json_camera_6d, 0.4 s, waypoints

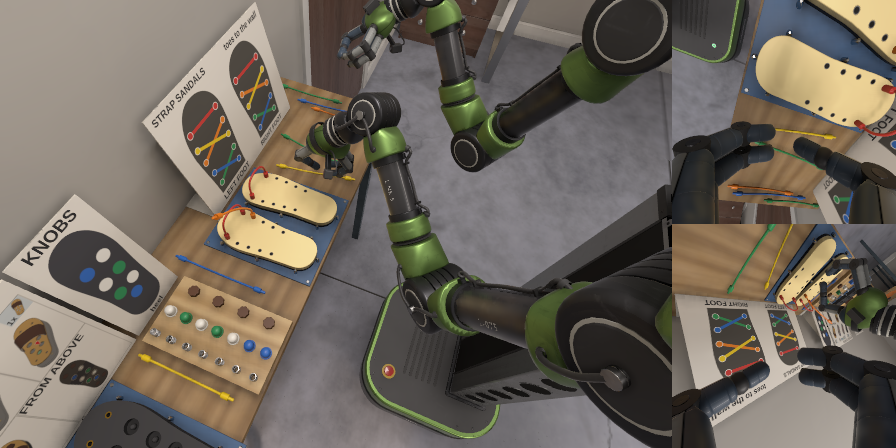R 13 -372 800, -72 67 18, 36 58 -73, 26, tips 0 -22 129, 12 21 130, -12 21 131. L -29 -128 825, -12 34 93, -99 -13 -8, 17, tips 0 18 129, 12 -17 131, -12 -16 131. Base. Camera 1586, 3 -49 -87
{"right": {"position": [0.013, -0.372, 0.800], "rotation": [0.592, 0.462, 0.661, 0.361, 0.581, -0.730], "gripper": 0.026, "thumb": [0.000, -0.022, 0.129], "index": [0.012, 0.021, 0.130], "middle": [-0.012, 0.021, 0.131]}, "left": {"position": [-0.029, -0.128, 0.825], "rotation": [-0.097, 0.931, -0.353, -0.988, -0.132, -0.078], "gripper": 0.017, "thumb": [0.000, 0.018, 0.129], "index": [0.012, -0.017, 0.131], "middle": [-0.012, -0.016, 0.131]}, "base": [0.000, 0.000, 0.000]}

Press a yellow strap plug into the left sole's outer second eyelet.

{"right": {"position": [0.013, -0.372, 0.800], "rotation": [0.592, 0.462, 0.660, 0.362, 0.580, -0.730], "gripper": 0.026, "thumb": [0.000, -0.022, 0.129], "index": [0.012, 0.021, 0.130], "middle": [-0.012, 0.021, 0.131]}, "left": {"position": [0.014, -0.163, 0.878], "rotation": [-0.201, 0.852, -0.484, -0.958, -0.273, -0.082], "gripper": 0.016, "thumb": [0.000, 0.017, 0.130], "index": [0.012, -0.016, 0.131], "middle": [-0.012, -0.017, 0.131]}, "base": [0.000, 0.000, 0.000]}
